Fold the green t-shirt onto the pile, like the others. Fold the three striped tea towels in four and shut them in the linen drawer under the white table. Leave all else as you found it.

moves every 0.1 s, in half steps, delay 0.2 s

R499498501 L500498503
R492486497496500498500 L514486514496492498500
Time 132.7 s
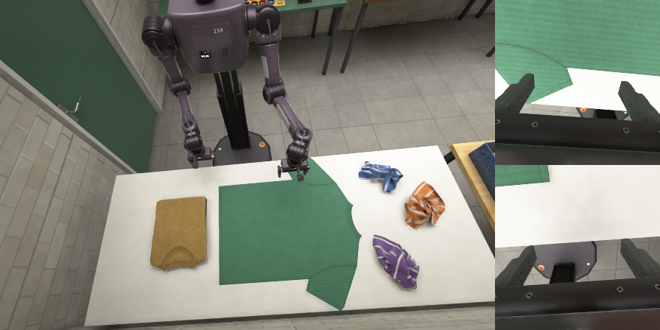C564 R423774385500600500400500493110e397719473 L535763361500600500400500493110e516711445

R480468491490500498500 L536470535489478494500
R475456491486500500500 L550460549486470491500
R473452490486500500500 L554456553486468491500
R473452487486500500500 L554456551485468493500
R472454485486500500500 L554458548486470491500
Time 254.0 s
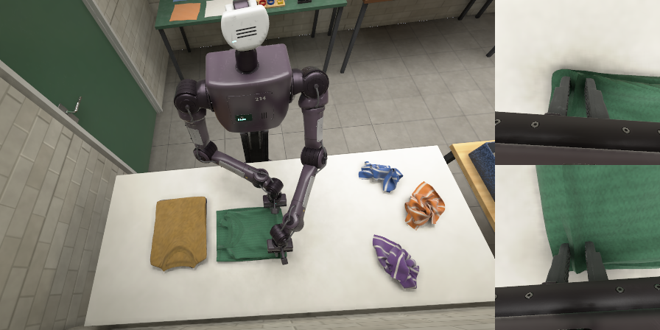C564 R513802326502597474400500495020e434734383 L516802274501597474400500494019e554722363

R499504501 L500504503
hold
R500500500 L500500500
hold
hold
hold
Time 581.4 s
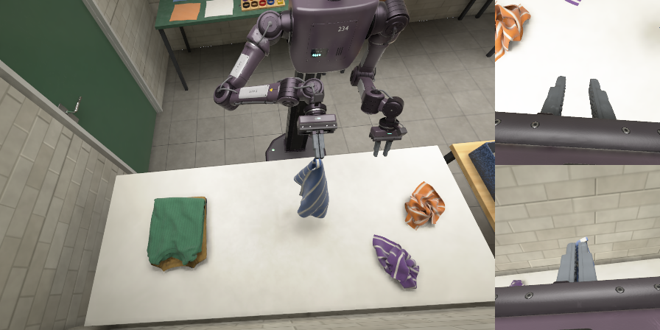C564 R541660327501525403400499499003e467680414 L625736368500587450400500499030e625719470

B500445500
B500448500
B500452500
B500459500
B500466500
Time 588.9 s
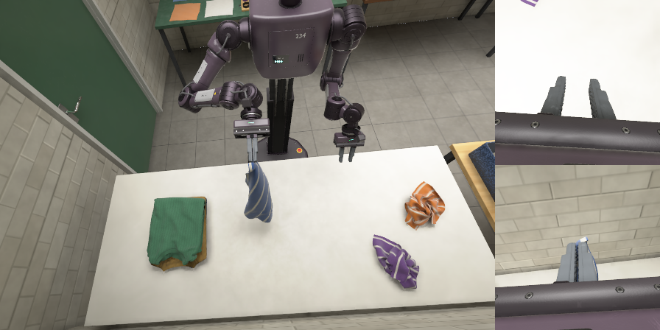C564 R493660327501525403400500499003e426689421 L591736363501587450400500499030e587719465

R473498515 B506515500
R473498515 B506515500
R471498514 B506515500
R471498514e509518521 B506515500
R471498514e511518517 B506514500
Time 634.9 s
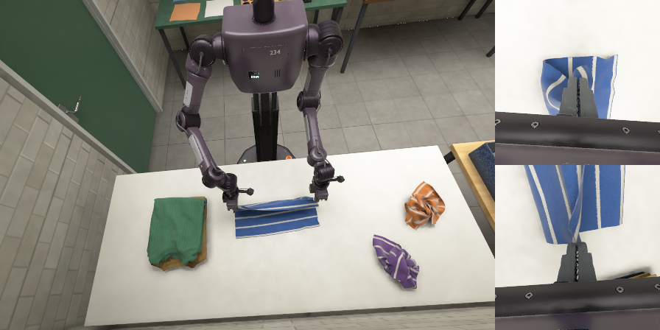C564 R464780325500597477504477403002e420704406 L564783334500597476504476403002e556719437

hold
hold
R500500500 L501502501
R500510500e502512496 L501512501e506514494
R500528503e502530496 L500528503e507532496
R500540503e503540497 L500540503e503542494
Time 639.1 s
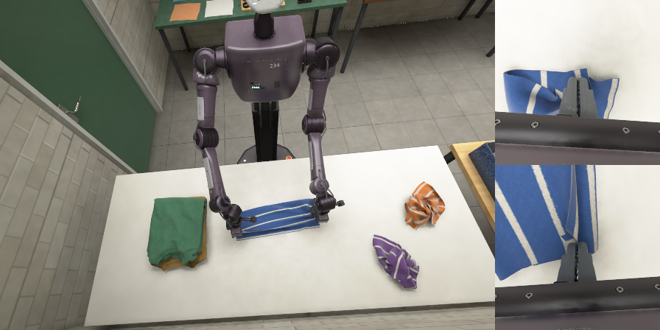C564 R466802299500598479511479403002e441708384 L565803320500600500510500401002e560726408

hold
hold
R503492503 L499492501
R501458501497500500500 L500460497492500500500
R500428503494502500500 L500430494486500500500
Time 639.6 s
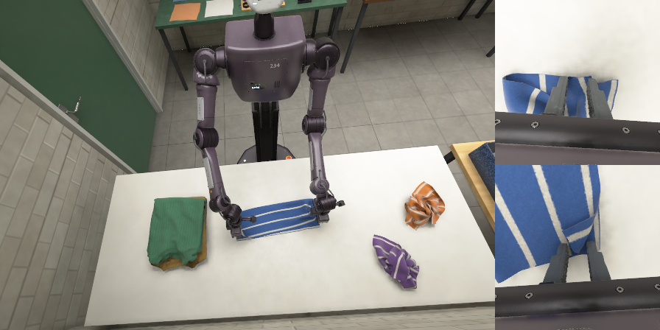C564 R465803300500598479511479403024e440709385 L565803320500600500511500401025e560726408

R497444506494502500500 L499446499
L499480501497500500500
R499498501
hold
hold
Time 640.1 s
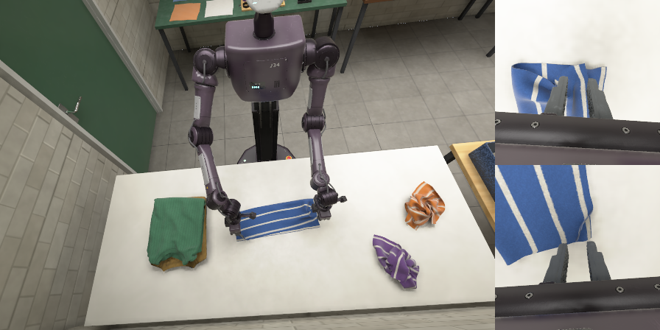C564 R465792300500597476510476404024e434710388 L565792319500600493511493401025e560728412

hold
R500496506
hold
R500498506
hold
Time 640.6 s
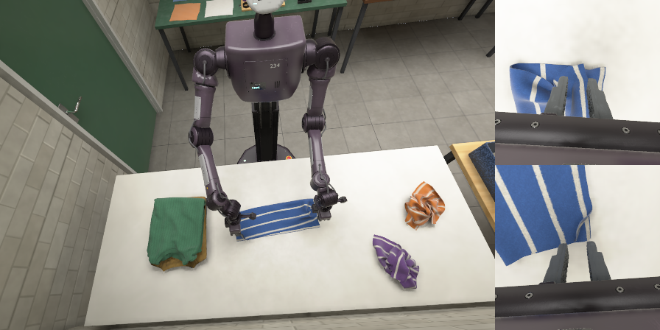C564 R465792300500597476510476403024e434710388 L565793318500600493511493401025e560728412

hold
L500498503
R507494507499506499504 L504490510499506499503
R518486516500518494500 L509478521496518498500
R524480522502526493507 L513472531494524497507
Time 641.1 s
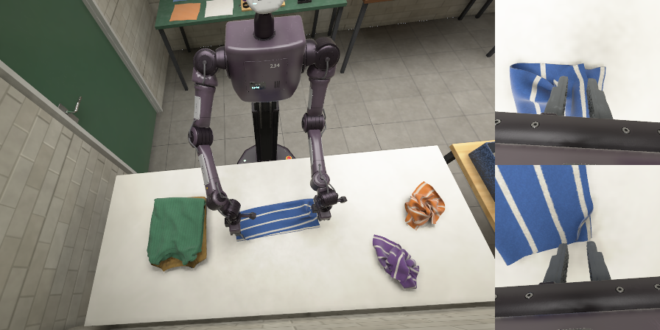C564 R466792300500597476509476403024e434710388 L565792319500600493510493401025e560728412

R526478522499530493500 L515470533493526496500
R526480522499530493504 L516470531494526497510
R525482520502530493500 L516470531496526496500
R525482520502530493503 L515470530496526496504
R525482520499528493500 L512470530494526497500
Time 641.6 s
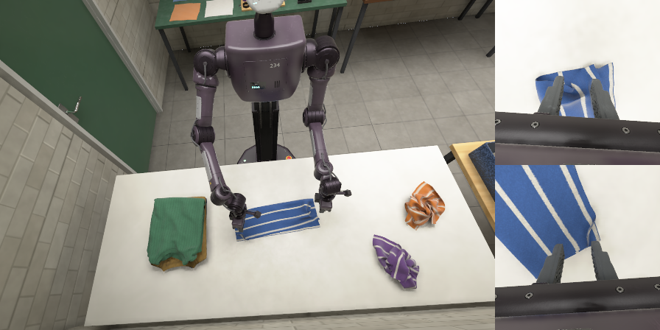C564 R472788305500597475485476404035e435715393 L569785326501599488489488401035e563731423

R525480520499528493504 L513470531494526497503
R524480522500530492500 L513468531494528497500
R524480522502530493503 L513468531493528496504
R525480520502528493500 L513470531493526496500
R528484520499528493500 L514474529494526494500
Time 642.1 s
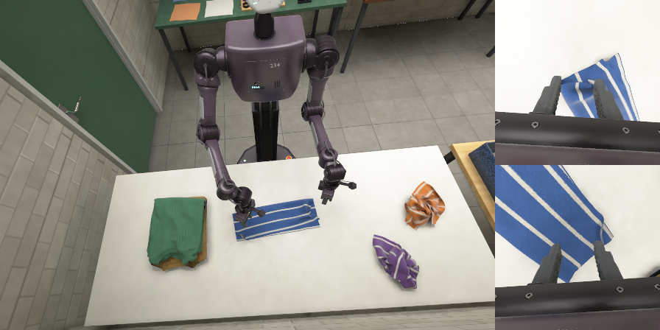C564 R479782310500597476454478414045e439720398 L573776334500598481460483410046e563733433

R531488520500528494500 L512480524496528493500
R532490519502526493504 L514484523496532490503
R531492518502526493500 L515486524495532489500
R531492518500526494500 L515486524493532490500
R531492520502526496500 L512486524493532490500
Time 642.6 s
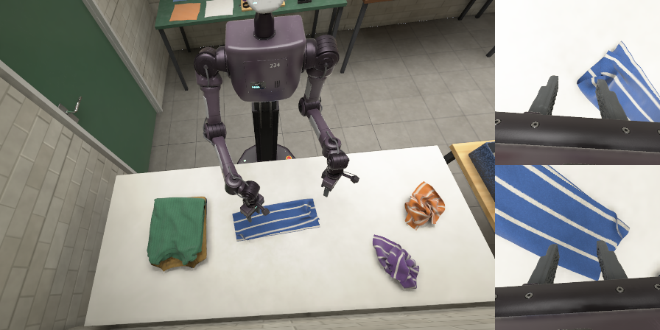C564 R487779315500597477432483429049e446724403 L577770341502597476436483426049e560734442

R532490519500524494504 L512486524495532489504
R532492519500524494500 L514484523495532489500
R529492519502526493500 L514486523493530490500
R531492518502526493500 L512486524493530490500
R522494515502520496500 L508488520496524493500
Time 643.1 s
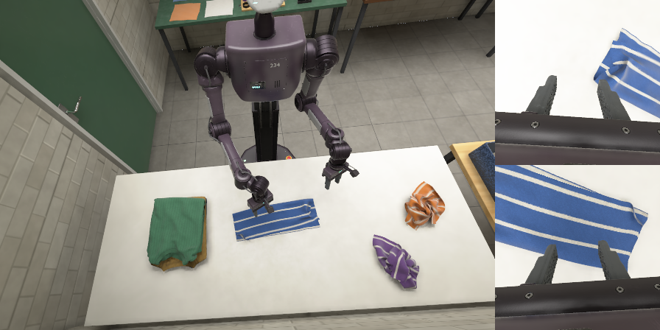C564 R496777320499597477417487446053e451726407 L581767347503595470416486448053e556733449

R511496509
L501498501500502500503e511502506
Le518502507
hold
L498498504
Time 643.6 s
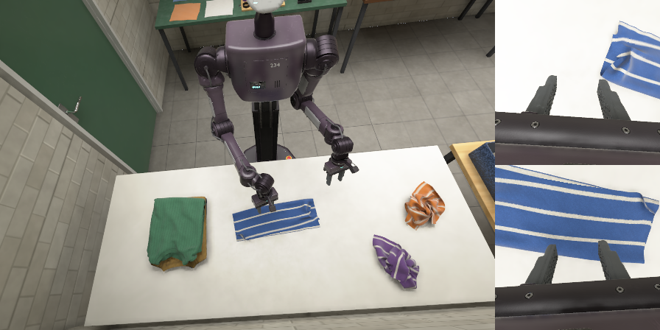C564 R501776322500598478410490458053e454727408 L583765350502594466408489463053e551732452

hold
Le523504498
Le527504493
R500498503500502500504 L499498501499502499500e530506491
R511496509500512497500 L504492510497512494500e517502498
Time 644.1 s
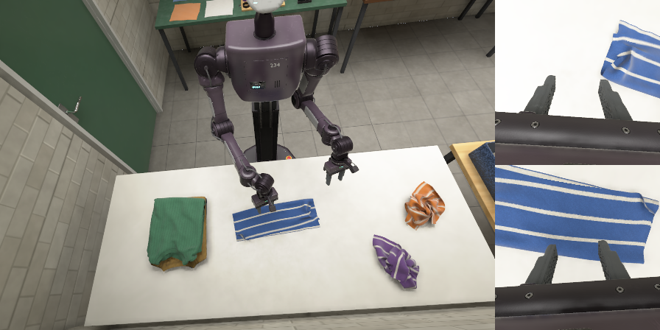C564 R501776322500598478410490458053e454727408 L583765351502594466408489463056e552732453

R522492515500520494500 L507488521497524491500
R518494513500514497500 L505490517497518494500
Le500502494
L500500503e517506489
Le522506485
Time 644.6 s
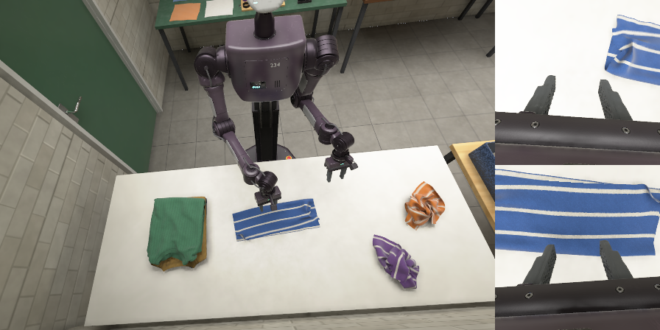C564 R504775324499598479406492468057e455727409 L584763353502593464404492474056e551732454

Le520504483
Le520504483
R500496503499502499500 L498498504499502499503e517504483
R510494510500510497500 L503492509499512496500e497502494
R522494515502520496500 L508488517496524493500e474496505
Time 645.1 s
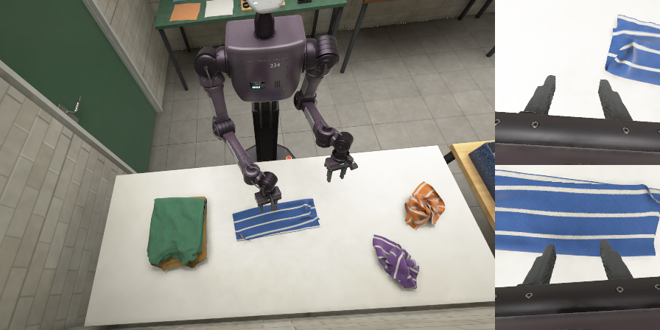C564 R504775324500598479406493468057e455727409 L584763353502593464404492475056e555733451

R521494513500516497500 L508490517496520493500e477496500
L503496509e504500490
Le520504483
Le524506482
Le527504482
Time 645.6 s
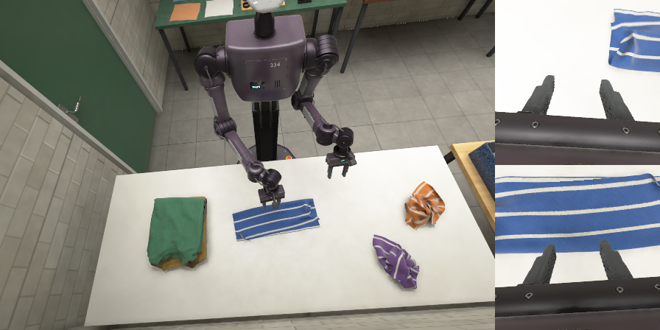C564 R508774326499598479403495478057e457727410 L586762356501592461401496487059e552732450

R501498504500502497503 L498498504500502500500e523504486
R513496510500512497500 L504492513499514496500e493500498
R521492516502520496500 L508488520496524493500e469496508
R515494513500514497500 L507492516497518494500e476496504
R506498506 L501496507e493500498
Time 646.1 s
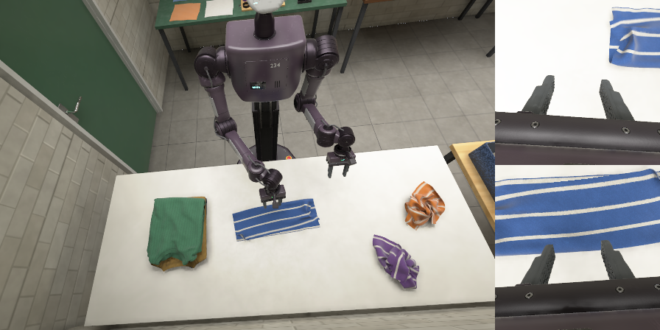C564 R510774327500598479401496484060e457727410 L587761357500592460400498495059e555733448

Le500500497
hold
hold
hold
hold
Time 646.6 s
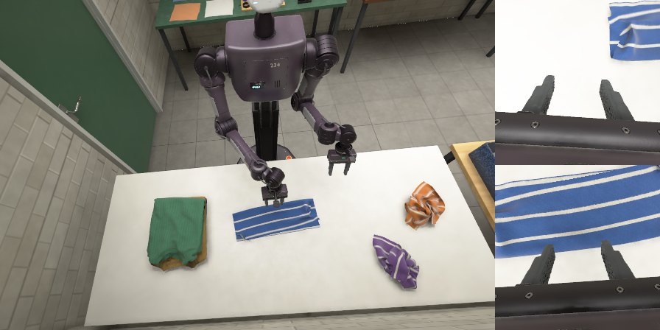C564 R511774328499598479401497488060e458727411 L587760358500592460400500500059e551732449

hold
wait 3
R497498500
R497500500 L497498500
hold
hold
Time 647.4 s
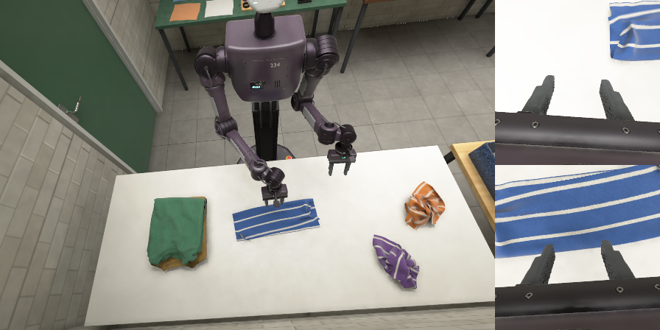C564 R511774328500598479401497488060e458727410 L587760358500592460400500500059e552732449

R497498503
hold
R499502501 L497504503e496506496
R499516501e502516496 L497516503e496518496
R499532501e502530496 L499532501e494532494
R499498501e503502497 L499498501e511506500
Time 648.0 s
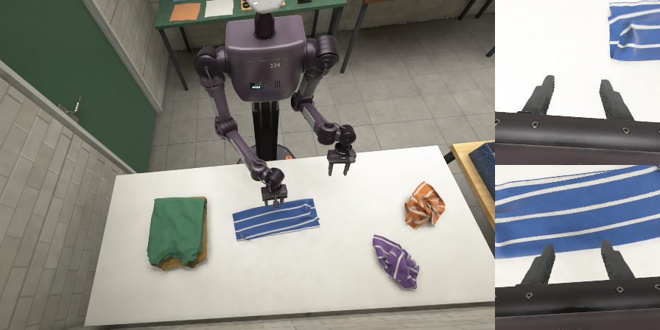C564 R511775328500598479401497488060e458727410 L587761358500591460400500500059e551733449

Re501482499 Le507484499
hold
hold
hold
hold
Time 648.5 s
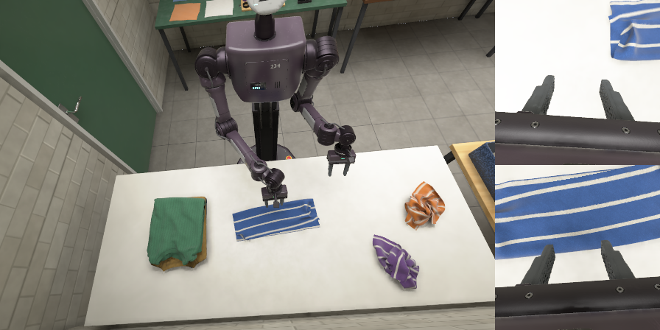C564 R511775328500598479401497488060e458728411 L587762358500591460400500500059e551733449

hold
Re502496490
hold
Re500494483
R499508499503500500500
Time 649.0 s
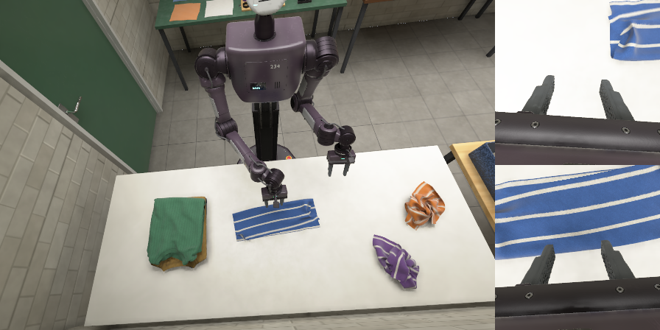C564 R511776328500598479401497488060e458728410 L587762358500592460400500500059e551734449

R500536486510500499500
R505562476516500499500
R506570472517500500500
R506566472516500499500e528452437 L499500501
R503558477514500497500
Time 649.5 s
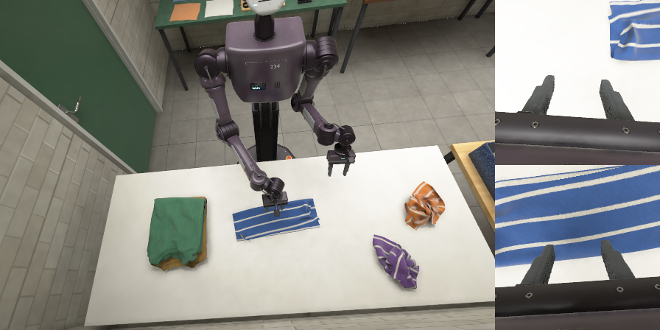C564 R512786324500599488401498488060e461725403 L587762358500592460400500500059e552734449

R502550482513500499500
R502544487508500500500
R500536494503500500500
R499528501
R497512503
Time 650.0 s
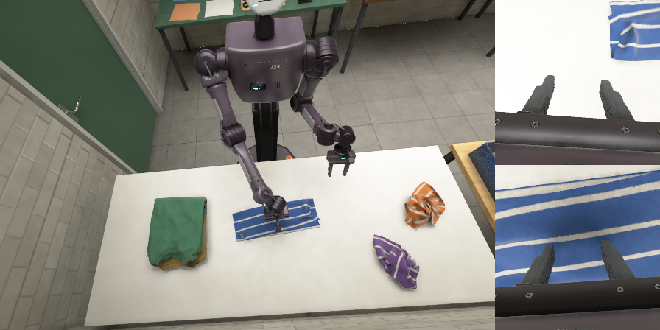C564 R513801318500600500401500488060e470711388 L587762358500592460400500500059e551734449

hold
hold
hold
hold
hold
R497496506
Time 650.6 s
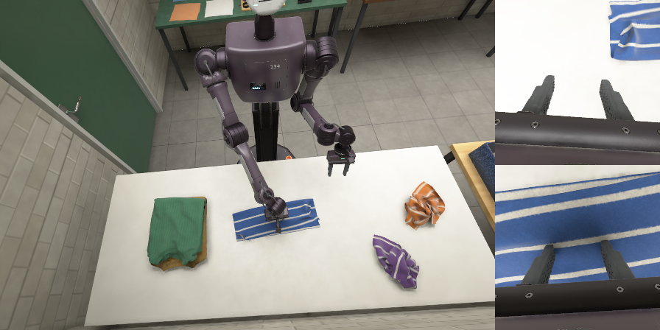C564 R514804317500600500401500488060e473707386 L587762358500592460400500500059e551734449

R496496507
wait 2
R498496504
hold
R498500504
R497502503
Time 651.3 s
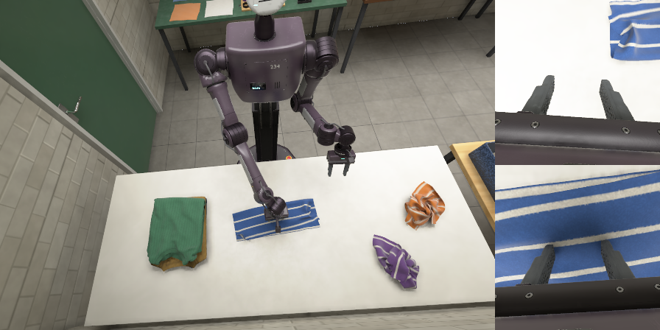C564 R513804318500600500401500488060e472708386 L587762358500592460400500500059e551734449

R497502503
Re510480487
hold
R497500506
hold
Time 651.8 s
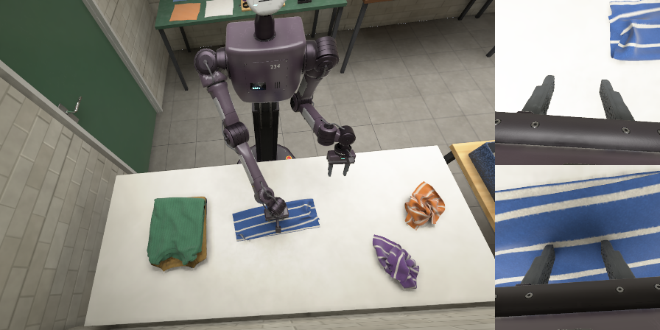C564 R513805318500600500401500488060e474706385 L587762358500592460400500500059e551734449

hold
R497500506500500500492
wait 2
R497500506501500499492
R496500504500500500492
R496500504500500500492
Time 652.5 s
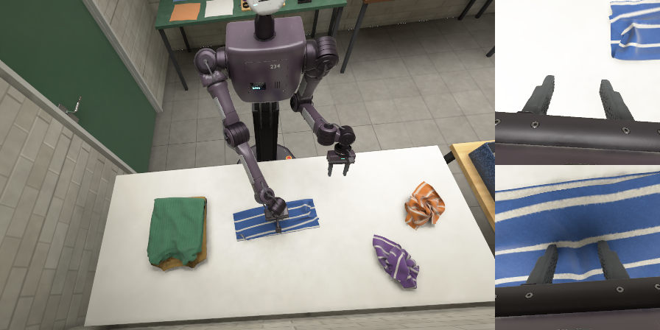C564 R514805318500600500401500488052e474705384 L587762358500592460400500500059e551734449

R496500507500500500492
R496500507500500500492
R496500507500500500492
R497500506500500500492
R497500506500500500492
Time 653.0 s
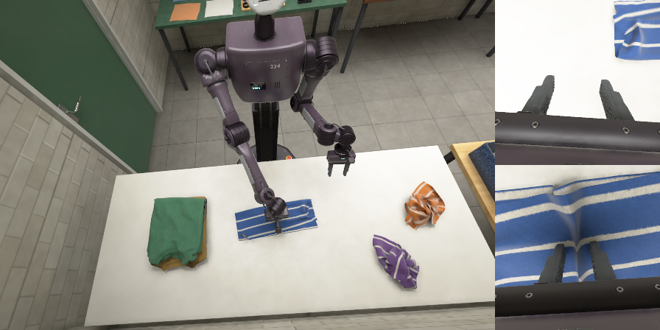C564 R513805317500600500401500487032e474704384 L587762358500592460400500500059e551734449

R497500506500500500492
R497500506501500499492
R497500506501500499493
R498500507500500500495
R497500508499500499496
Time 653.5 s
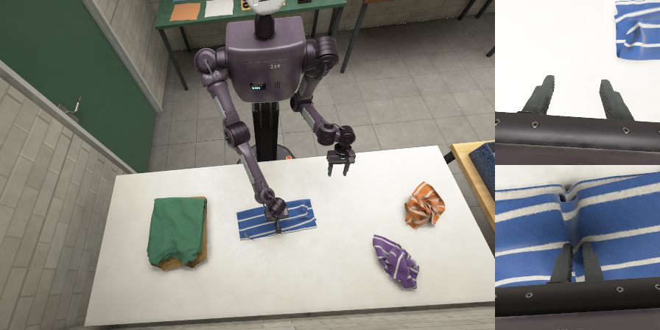C564 R513805317500600500401500488013e475703384 L587762358500592460400500500059e551734449

R496500507499500499497
hold
hold
R494500506501500501497
hold
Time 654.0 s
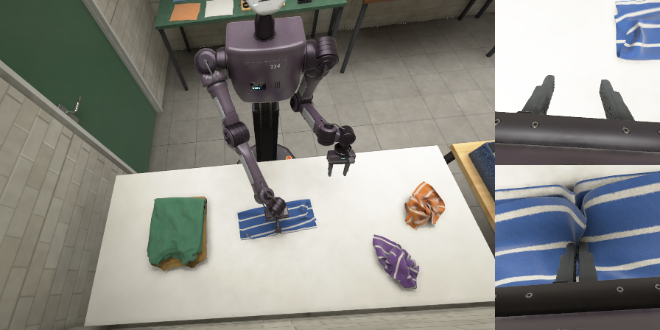C564 R514805318500600500401500487004e474705384 L587762358500592460400500500059e551734449

R496500507500502500500
hold
hold
R497474506499500499500
R494450508
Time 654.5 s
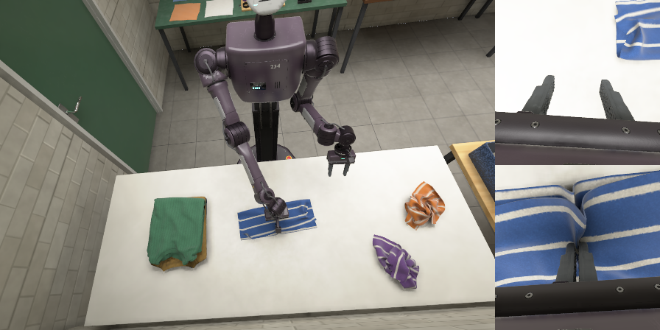C564 R514805317500600500401500488004e474704384 L587762358500592460400500500059e551734449

R491440508497500500500
R491438508497500500500
R496438507
R496440504497500500500
R497438503492500500500
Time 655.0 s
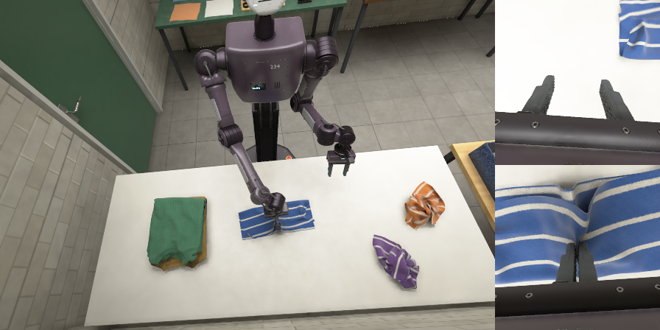C564 R513793318501600497401500487004e466712388 L587762358500592460400500500059e551734449

R494440503487500498500
R496440501484500498500
R496440501484500498500
R496438501483500497500
R497440500483500497500
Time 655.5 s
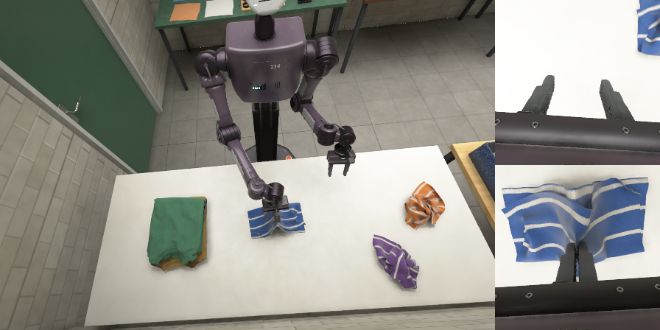C564 R512776319502599488401500487004e463718395 L587762358500592460400500500059e551734449

R496446501486500500500
R496448501486500500500
R496450501487500498500
R494452503487500498500
R494450503487502498500
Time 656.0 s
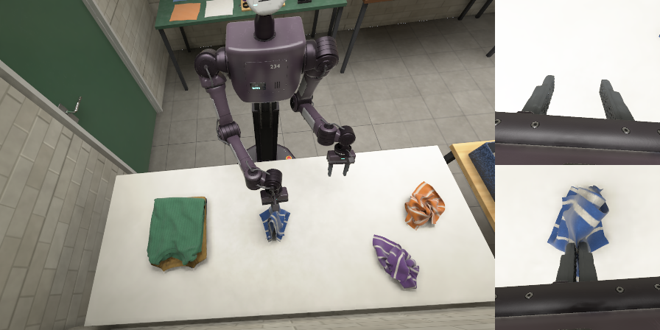C564 R512762318503597475401500487004e463723400 L587762358500592460400500500059e551734449

R494454503487502498500
R496472501492500500500
hold
R499498501
hold
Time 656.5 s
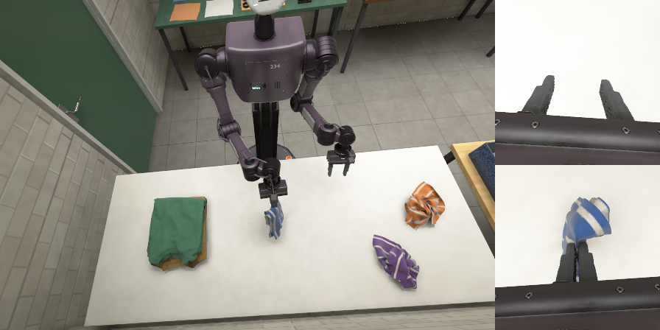C564 R511749318505593463401500487004e463724403 L587762358500592460400500500059e551734449

hold
hold
hold
R500498500
R500500500
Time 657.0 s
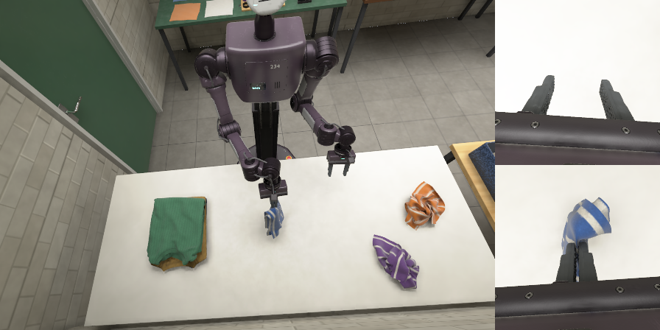C564 R511749318504593463401500487004e463724403 L587762358500592460400500500059e551734449

hold
hold
hold
hold
hold
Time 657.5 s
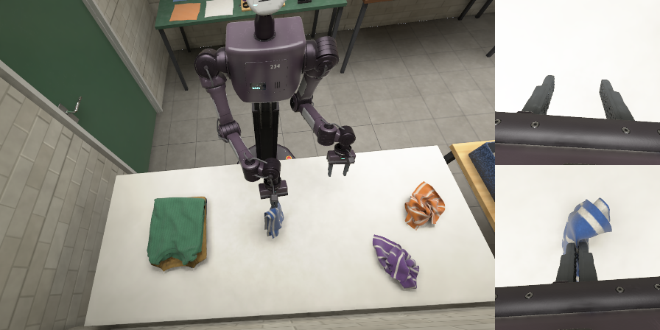C564 R511749318504593463401500487004e463724403 L587762358500592460400500500059e551734449

hold
hold
hold
hold
hold
hold
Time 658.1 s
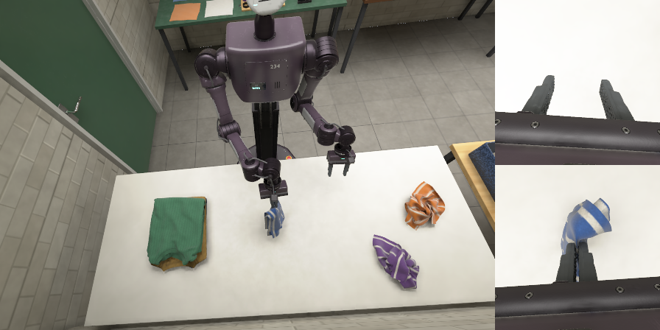C564 R511749318504593463401500487004e463724403 L587762358500592460400500500059e551734449

hold
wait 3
Le516504488
Le527506485
Le527504488
hold
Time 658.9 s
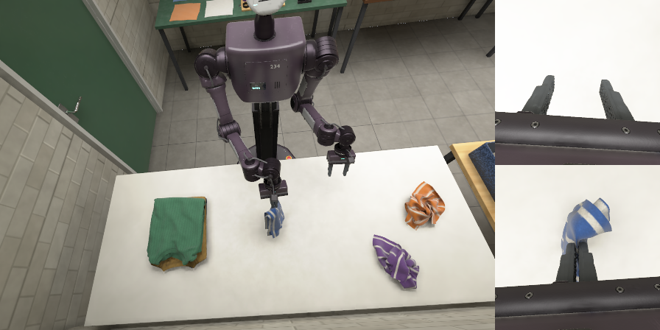C564 R511749318505593463401500487004e463724403 L587762358500592460400500500059e552734448

hold
hold
B499499500
B493495500
B485489500
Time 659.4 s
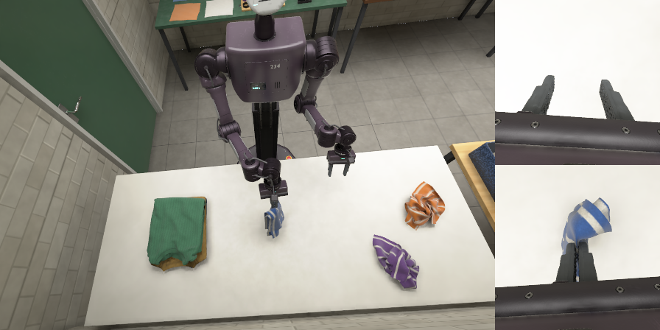C564 R511749318504593463401500487004e463724403 L587762358500592460400500500059e555734447

R494494508 B476482500
B468476500
R494494508499500499500 B462470499
B457466499
R497500500 B452463500
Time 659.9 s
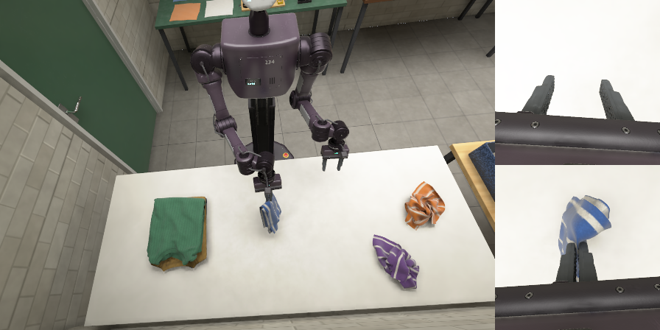C564 R504749328504593463401500487004e455725414 L580762368500592460400499500059e547734458

B450462500
B449462500
B449462500
B451463499
B455466499
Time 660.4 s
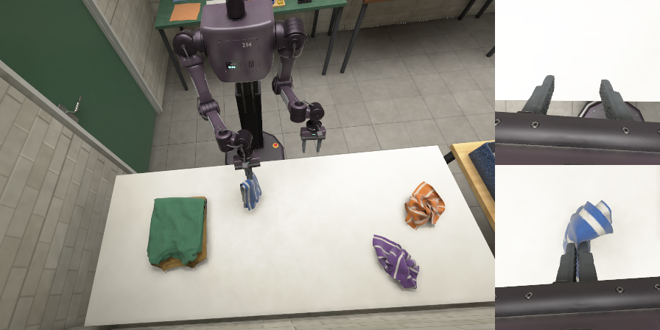C564 R482749355505593463401500487004e434724440 L558762394500592460400500500059e527734483

B461470500
B467474500
B474480500
B482486500
B491493500
